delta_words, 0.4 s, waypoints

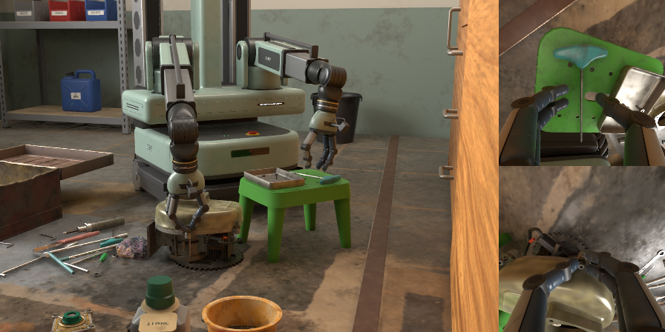R -152 457 1444, 0 98 17, -93 6 -35, 10, tips 0 -13 146, 12 13 147, -12 14 147. L 186 352 1672, -18 98 -9, -74 -20 -64, 39, tips 0 29 145, 12 -27 147, -12 -27 147. Camera 585, 0 21 98, 100 0 0

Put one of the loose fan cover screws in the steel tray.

R right 0 close 10t500502500i500491499m500492500 L right 25 up 58 away 10 tipnear 15 cw 17 tipright 5 open 1t500501500i500500500m500499500
